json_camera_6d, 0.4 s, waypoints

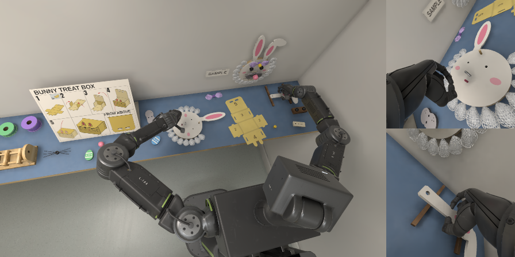R 535 -202 1198, -7 40 91, -19 -90 38, 10, tips 14 23 91, 17 53 92, 5 37 53, -8 35 48, -18 35 43. L -86 -36 1048, -6 40 91, -33 85 -40, 0, tips 14 -32 89, 17 -44 91, 6 -38 52, -9 -36 46, -18 -35 42. Base. Camera 1019, 7 -40 -91
{"right": {"position": [0.535, -0.202, 1.198], "rotation": [-0.979, 0.146, -0.141, -0.190, -0.903, 0.385], "gripper": 0.010, "thumb": [0.014, 0.023, 0.091], "index": [0.017, 0.053, 0.092], "middle": [0.005, 0.037, 0.053], "ring": [-0.008, 0.035, 0.048], "little": [-0.018, 0.035, 0.043]}, "left": {"position": [-0.086, -0.036, 1.048], "rotation": [0.942, 0.328, -0.078, -0.331, 0.854, -0.402], "gripper": 0.000, "thumb": [0.014, -0.032, 0.089], "index": [0.017, -0.044, 0.091], "middle": [0.006, -0.038, 0.052], "ring": [-0.009, -0.036, 0.046], "little": [-0.018, -0.035, 0.042]}, "base": [0.000, 0.000, 0.000]}

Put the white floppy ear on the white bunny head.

{"right": {"position": [0.514, -0.194, 1.193], "rotation": [-0.981, 0.141, -0.133, -0.182, -0.907, 0.381], "gripper": 0.000, "thumb": [0.017, 0.035, 0.085], "index": [0.018, 0.041, 0.085], "middle": [0.005, 0.037, 0.053], "ring": [-0.008, 0.036, 0.047], "little": [-0.018, 0.035, 0.043]}, "left": {"position": [-0.087, -0.029, 1.065], "rotation": [0.941, 0.328, -0.078, -0.331, 0.854, -0.402], "gripper": 0.000, "thumb": [0.018, -0.052, 0.075], "index": [0.021, -0.026, 0.076], "middle": [0.006, -0.038, 0.053], "ring": [-0.009, -0.036, 0.047], "little": [-0.018, -0.035, 0.043]}, "base": [0.000, 0.000, 0.000]}
